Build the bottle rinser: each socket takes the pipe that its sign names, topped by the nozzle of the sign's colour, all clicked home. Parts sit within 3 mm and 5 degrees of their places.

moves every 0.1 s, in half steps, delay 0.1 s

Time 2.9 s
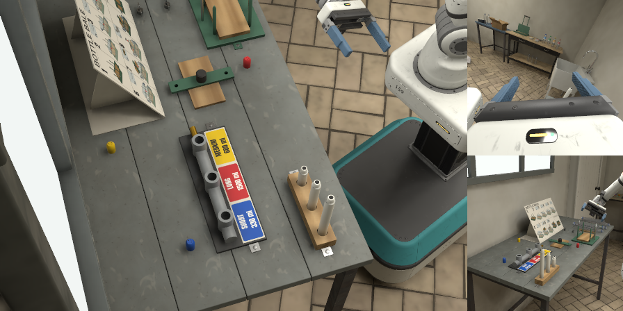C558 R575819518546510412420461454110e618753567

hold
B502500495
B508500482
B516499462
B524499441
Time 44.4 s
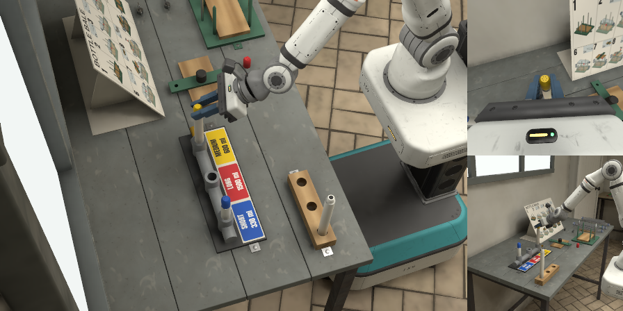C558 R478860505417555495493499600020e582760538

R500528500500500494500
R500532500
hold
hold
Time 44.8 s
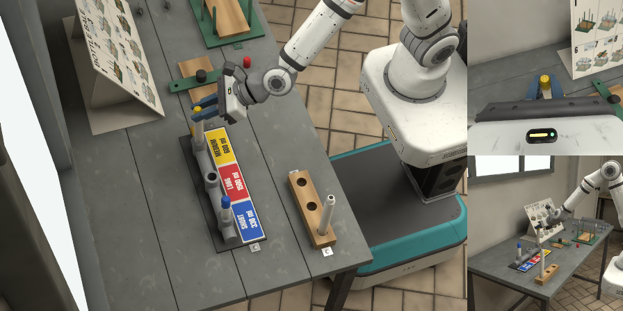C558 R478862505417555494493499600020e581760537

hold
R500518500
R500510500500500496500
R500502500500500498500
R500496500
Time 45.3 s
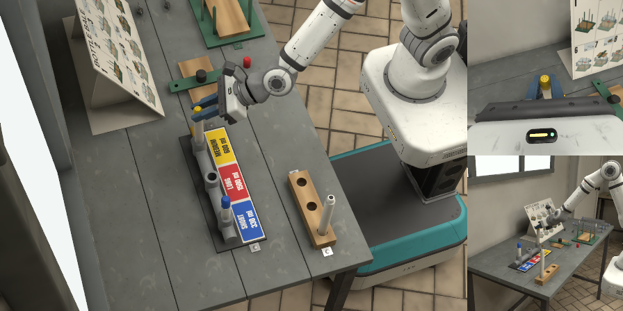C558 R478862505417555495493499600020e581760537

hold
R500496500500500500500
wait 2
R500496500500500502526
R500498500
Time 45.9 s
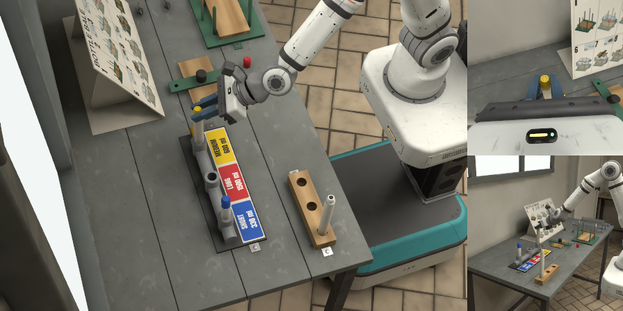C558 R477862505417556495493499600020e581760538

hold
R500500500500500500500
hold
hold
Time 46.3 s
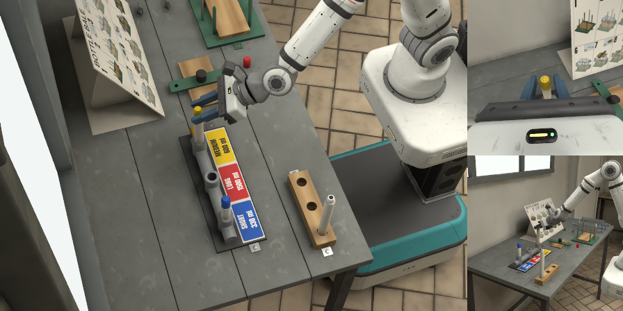C558 R477862505417555495493499600043e581760538

hold
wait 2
R506494502
R516486503
R530470502
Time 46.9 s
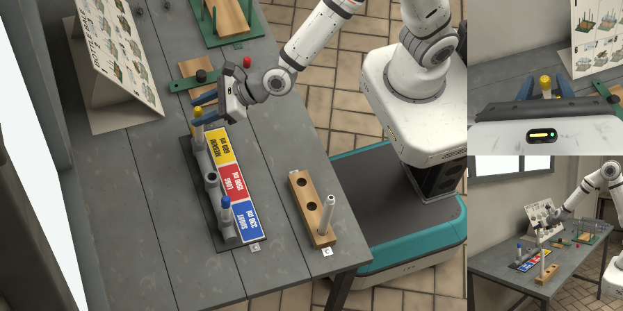C558 R478861506417555495493499600046e583759538

R544462501
R562466496500498500500
R577478489500496500500
R591488478500494498500
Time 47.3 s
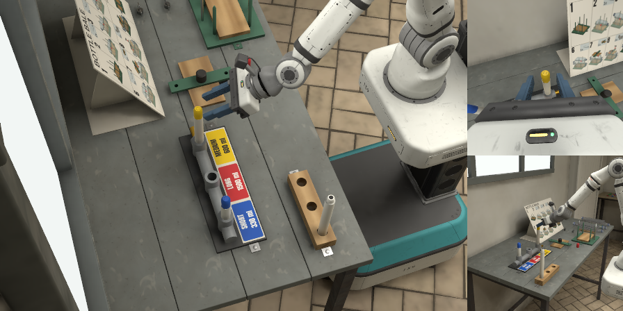C558 R488855505417555494492499600046e594755542

R598496469500492498500
R604500463500490498500
R604500459500488498500
R601500455500486498500
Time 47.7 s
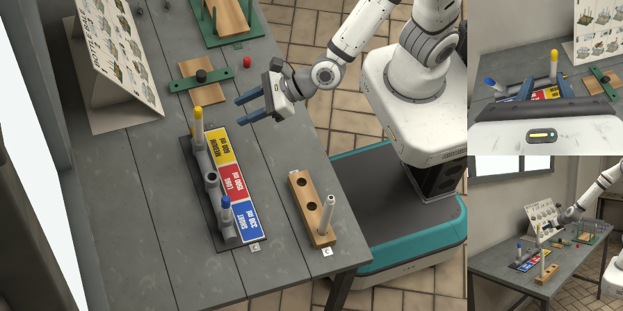C558 R509854499418556489486499599046e607752546

R601500451500486498500
R599502447500488498500
R596500443500488498500
R594502440502488498500
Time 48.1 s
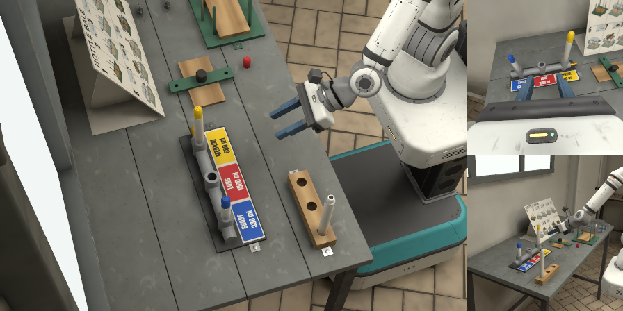C558 R529854489420557482477499597046e614751550

R592502434502486498500
R590508430500486498500
R583514426500486496500
R575526423500488496500
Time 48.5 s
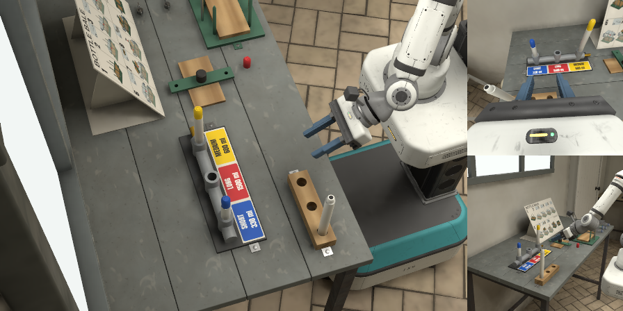C558 R548855476422557475469498595046e616751547

R563540420500488498500
R547554423500490498500
R531562430500490498500
R516560441
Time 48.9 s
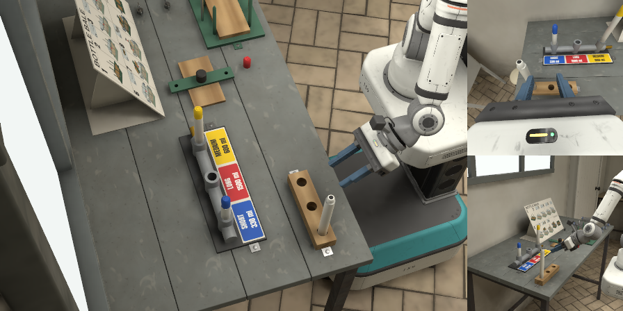C558 R560863461425559470462499592046e614754530

R505554454500496500500
R500540470
R497526484
R498512494
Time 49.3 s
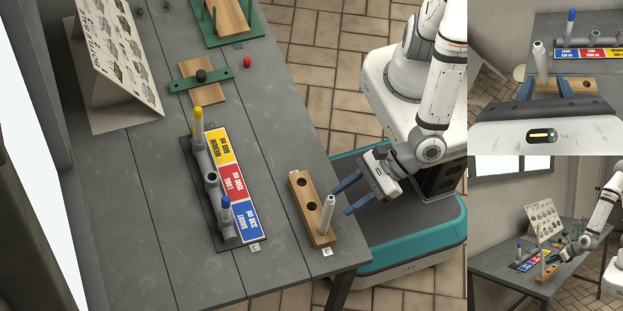C558 R561873452426559468459498591046e612759517

hold
hold
hold
R496502498
R488504495
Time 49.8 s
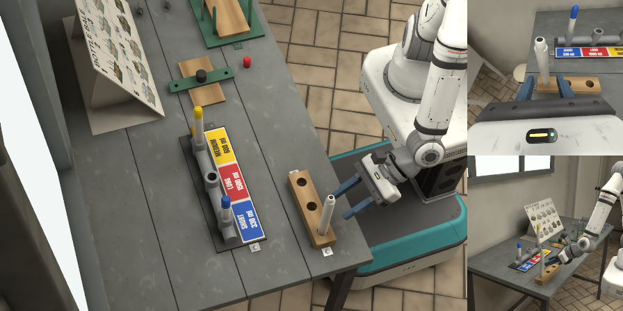C558 R561874452426559468459499591046e612759517

R475510488
R467516484
R461518483
R463518482500498500500
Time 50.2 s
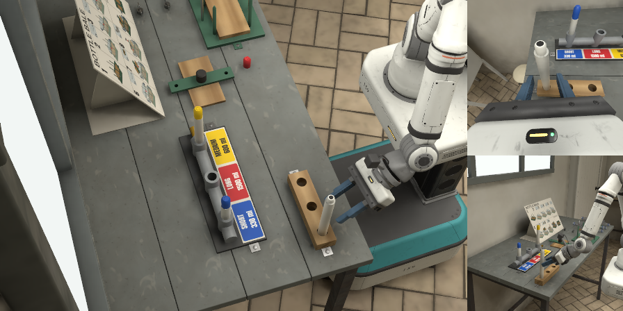C558 R555877449426559468459499591046e609762512

R471512488
R484508493500500500460
R494502496500500500460
R498500498500500500460
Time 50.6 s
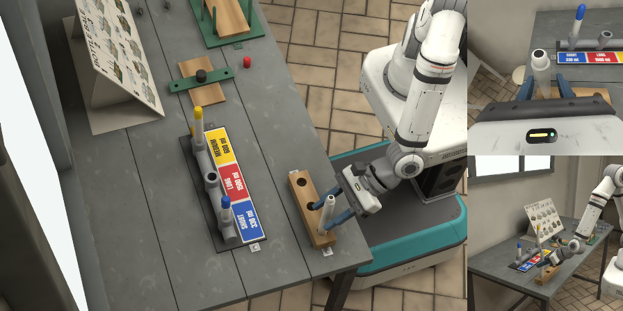C558 R550879447426559467459499591043e606764510

R500500500500500500461
R500500500
hold
hold
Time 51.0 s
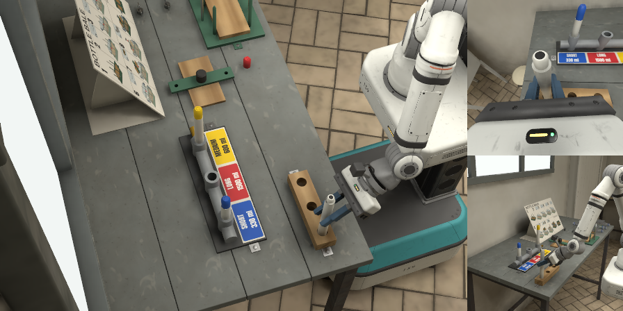C558 R550879447426559467459499591020e606764510

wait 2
R500490500
R500478500
R500460500
R496446500
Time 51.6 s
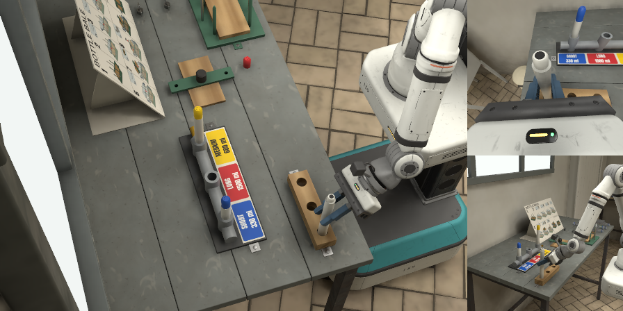C558 R550877447426559467459499591020e607762513

R486440507
R471444514500502500500
R446460526500504500500
R424476535500506500500
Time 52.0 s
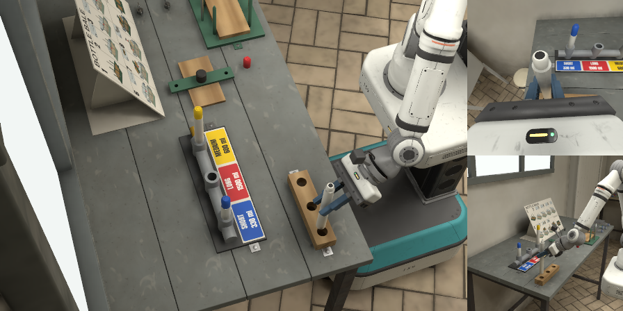C558 R546865449426559468459499591020e607757523

R409486544500508500500
R403486549500508500500
R399488551500510502500
R397488551500510502500
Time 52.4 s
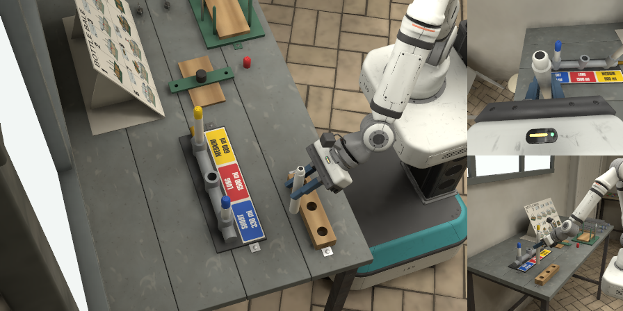C558 R527862458425559472464499593020e601757527

R397488551500510500500
R399488551500510500500
R399486551500510500500
R401488549500508502500
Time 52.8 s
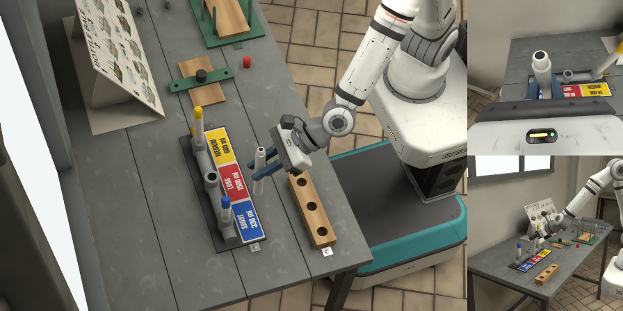C558 R506860468423559477471499596020e593758529

R407488546500506502500
R420494539500506500500
R440506528
R461520519
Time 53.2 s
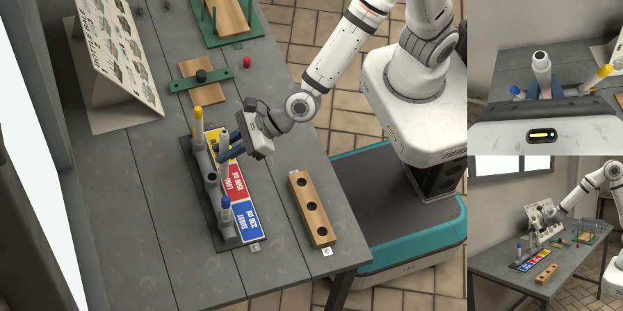C558 R488858476422559481475499597020e586760531

R481526511
R494522504
R500512500
hold
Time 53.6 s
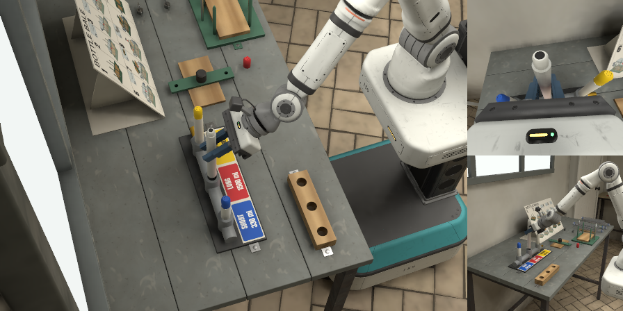C558 R484863478422559481475499597020e582762529

R500500500
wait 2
R500504500
R500510502
R500514502
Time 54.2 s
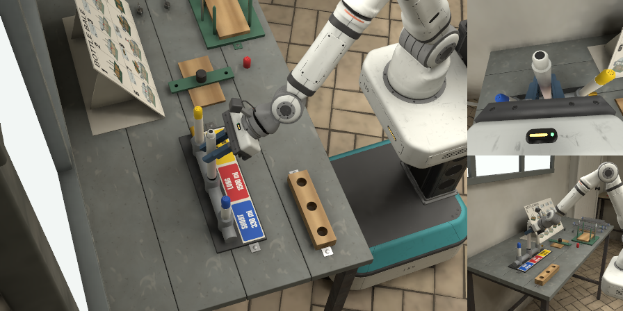C558 R484864478422559481475499597020e582763529

R500514500
R502516500
R502520500
R500524500
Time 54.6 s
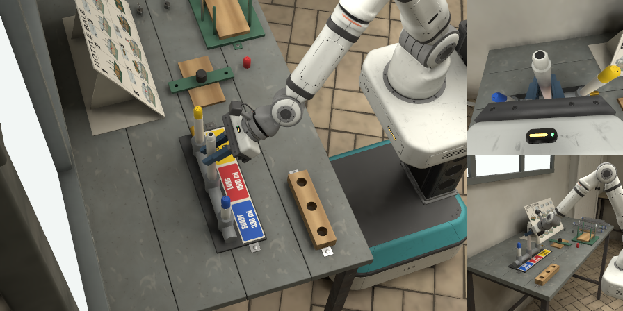C558 R485867478422559481475499597020e580764527

R500526500
R500524500
R498524500500500498500
R496530500
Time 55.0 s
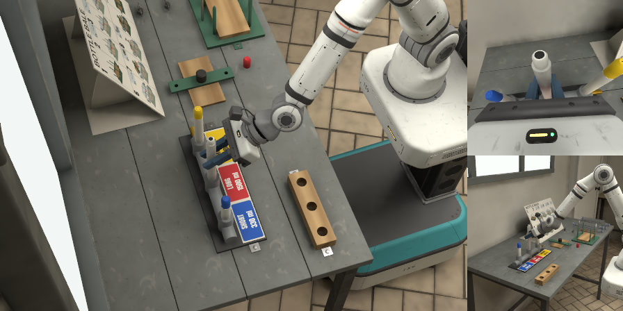C558 R485871478421558480475499597020e578765526

R496536498502500494500
R496538498
hold
hold
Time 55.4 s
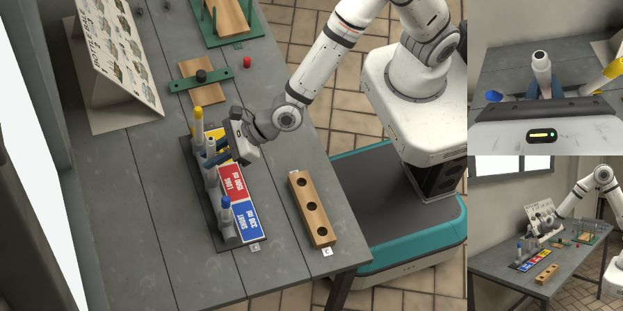C558 R485871478421559480475499597020e577766526

hold
R496526498502500496500
R498516498
R500506498500500498500
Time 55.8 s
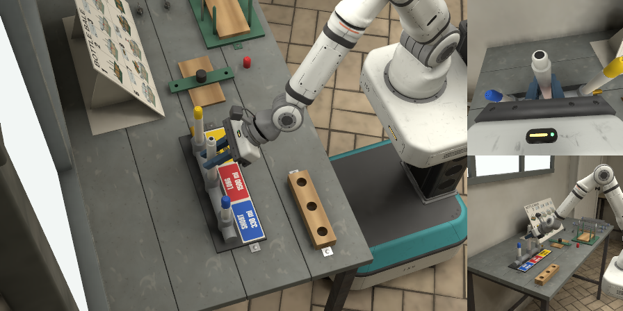C558 R485871478421559481475499597020e578765526

R500498498
R500496500500500500500
hold
hold
R500498498500500500526
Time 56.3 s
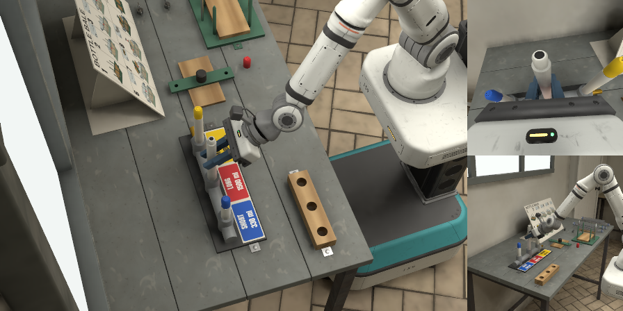C558 R485871478421559480475499597020e578765526

hold
R500500498
hold
R500502502
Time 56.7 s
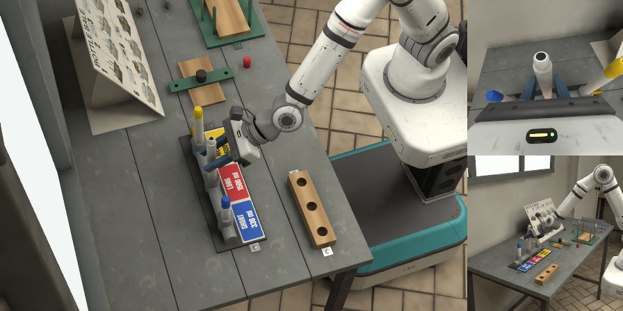C558 R484871478421559481475499597044e578765526

hold
hold
hold
R508496501
R520490505
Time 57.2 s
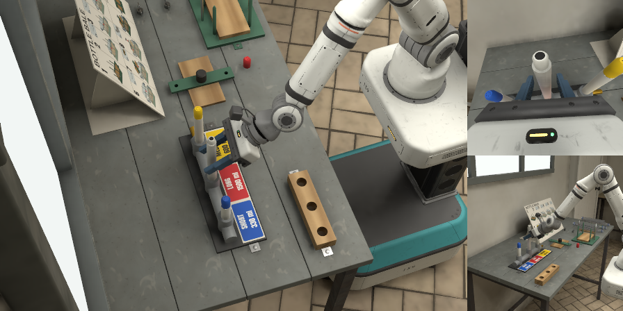C558 R485871478421559481475499597046e578765526

R539482509
R551476515
R550480527502498498500
R541488543506500496500
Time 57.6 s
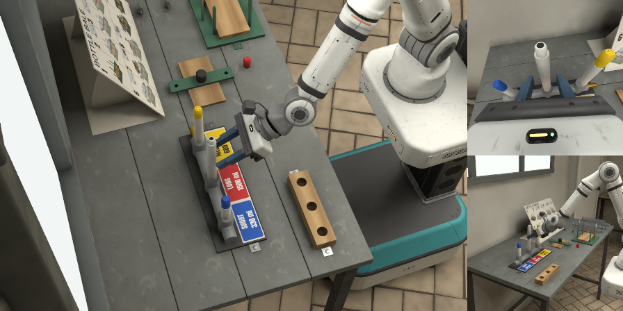C558 R494867482422559480475499597046e586760530

R523504573509504489500
R510518596513506485500
R507530610517502481500
R513538611518498477500
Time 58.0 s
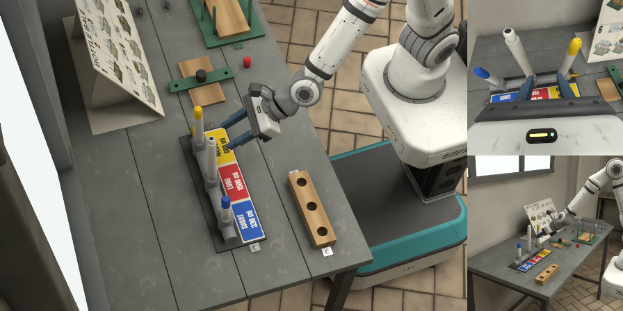C558 R497870499427568487476493597046e589757538

R523538609516494473500
R529536604514492473500
R526528586509490477500
R523520569505492482500
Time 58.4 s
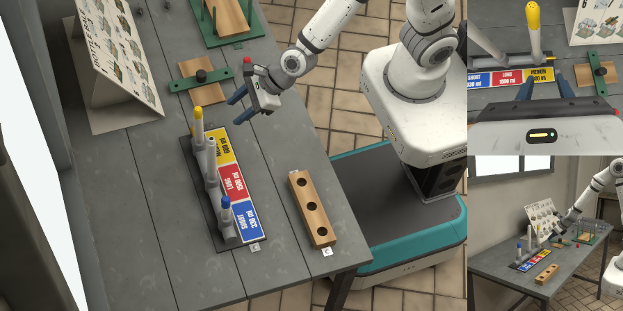C558 R502876520441580491469488594046e590756546

R520516557503492486500
R520514561499490486500
R523510575495484488500
R526506586491480491500
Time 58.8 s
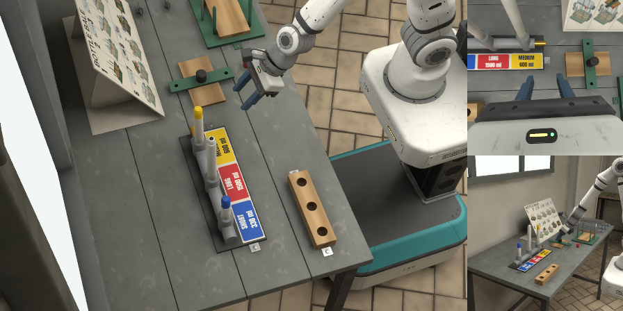C558 R506879533451586486461492592046e591755552

R528508584486480497500
R525512578484480503500
R519518573483480511500
R515522573481480517500
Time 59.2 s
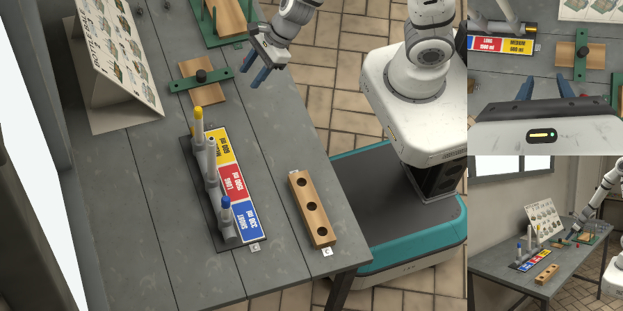C558 R512881549453583469448502586046e590755561

R503520574484486525500
R495520575490492531500
R493524581494500530500
R497532582497506522500
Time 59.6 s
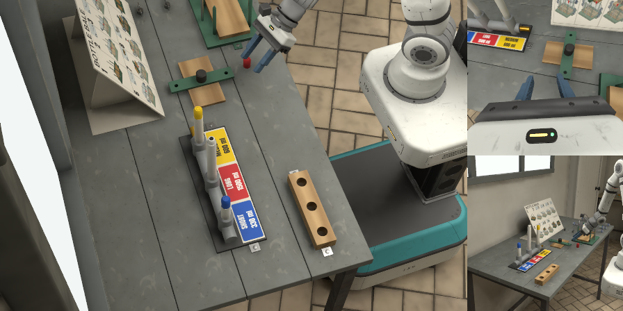C558 R512886564441569459443500582046e581760574

R505538576497512510500
R512540561498512502500
R515532541498510498500
R510522523498508498500
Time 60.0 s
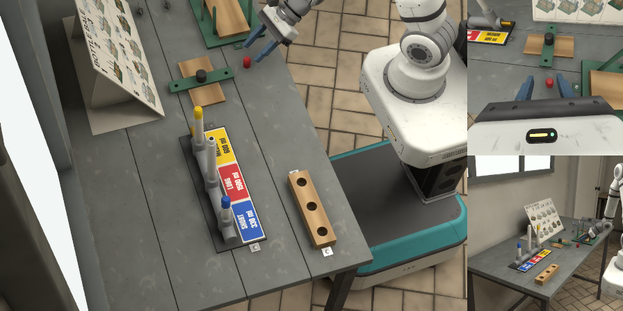C558 R513893577435565462449499586046e575766586

R505510510
hold
hold
hold
R498504498
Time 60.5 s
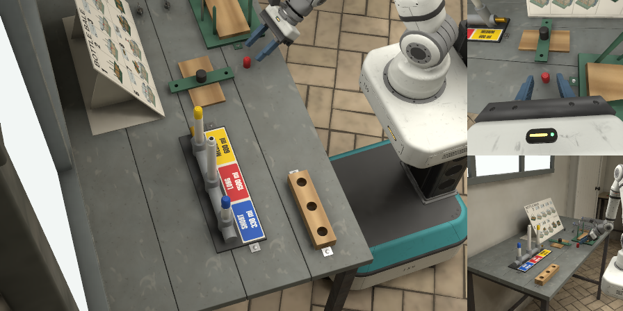C558 R514894579434566463451500587046e574766587

R496510496
R490520495500500498500
R486528493
R481534491
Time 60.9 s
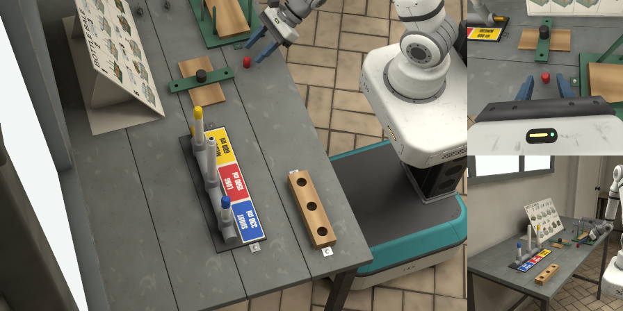C558 R512897578435566463451501587046e570769588

R483532491
R487524493
R494514496500500500460
R498506498500500500460
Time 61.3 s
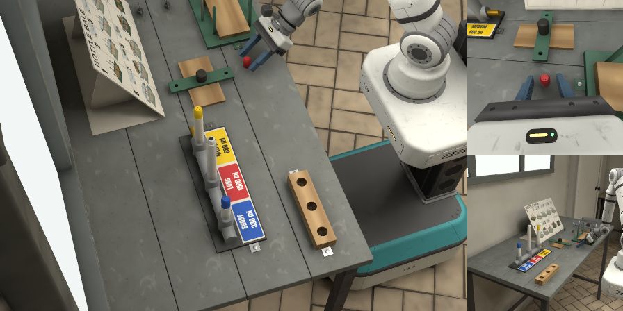C558 R509903576435566463451501587046e564773589

R498502500500500500460
R498500500500500500460
R500500500
hold
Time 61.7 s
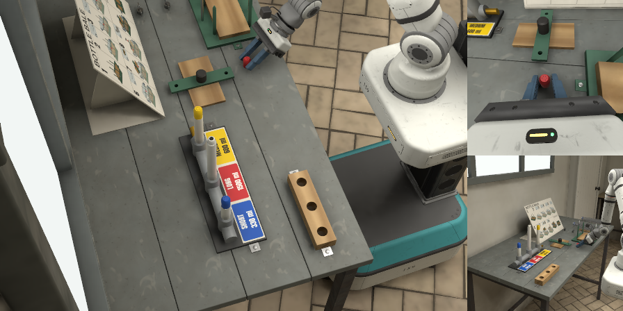C558 R509904576435566463451501587020e564774589

hold
hold
hold
R500490500
R500480498
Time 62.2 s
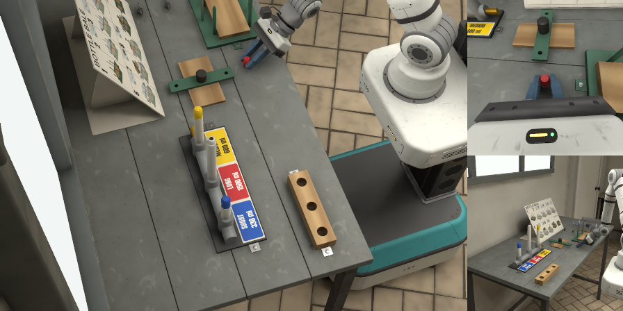C558 R509903576435566463451501587019e564773589

R501466486
R500456472500498500500
R500450446500496500500
R501448424500492500500
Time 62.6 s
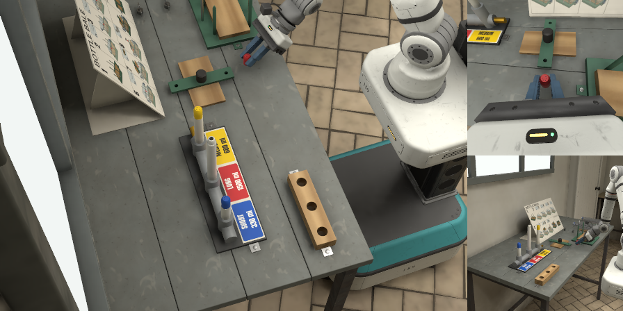C558 R509895571436566462450501586019e571767582

R498446408500490500500
R496444404500488500500
R496444402500486500500
R493442402500484502500
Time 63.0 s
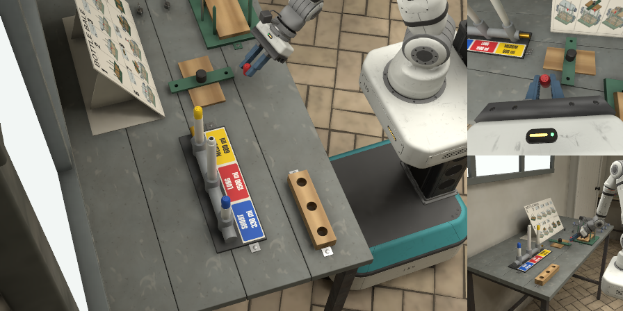C558 R509884551439567458443500582019e580759568

R490442402498484502500
R488442403498486500500
R486442403500486500500
R484442405500484500500
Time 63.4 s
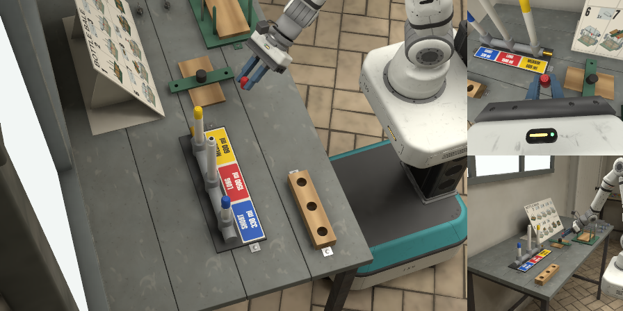C558 R506872532443567452435500576019e590755558

R480442405500484500500
R476442407498486500500
R476442405498486500500
R474442408498486500500
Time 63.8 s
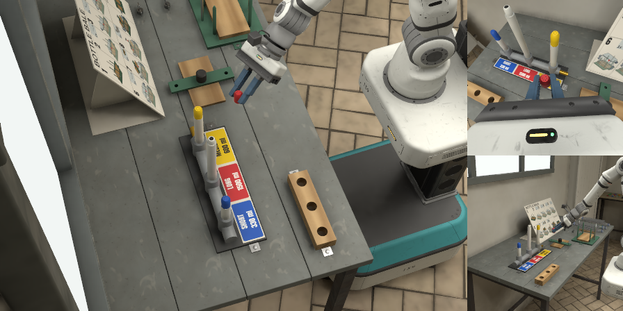C558 R502861512448566446428500569019e595754554

R470442408500484500500
R468444408500486500500
R466444410500488500500
R464446414498490500500
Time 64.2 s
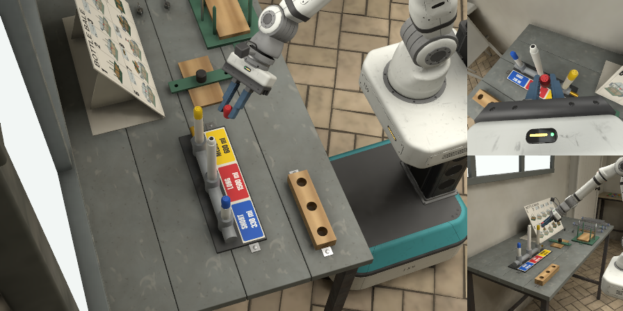C558 R495849493454567442421499562019e594754550

R467452426498492500500
R470462438498494500500
R477482453
R484502467
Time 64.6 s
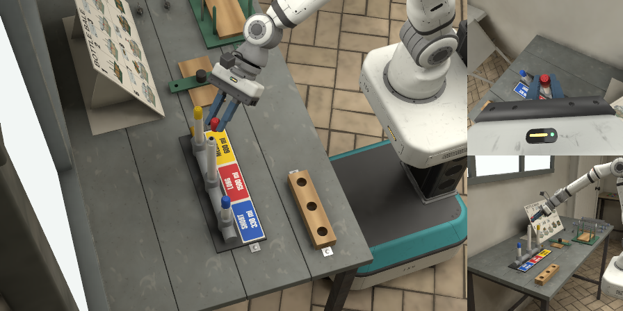C558 R489841480456566439419500558019e589756546

R491518485
R498520494
R500512500
hold
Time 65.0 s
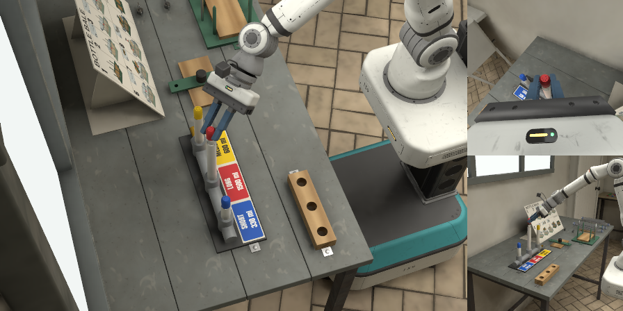C558 R488845478456566439419500558019e587757544

hold
R500506502
R502510502
R502514500
R500512500
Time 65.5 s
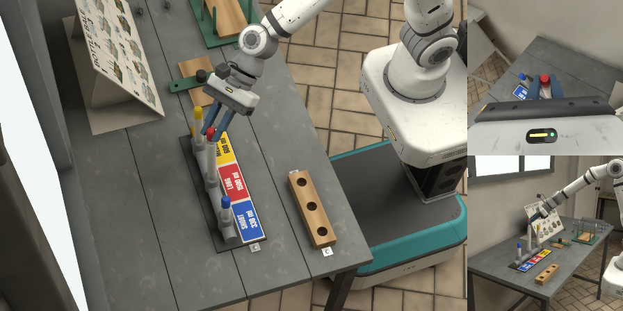C558 R488846478456566439419500558019e586757544

R500516500
R500520500502500500500
R500524500
R500528500504500498500
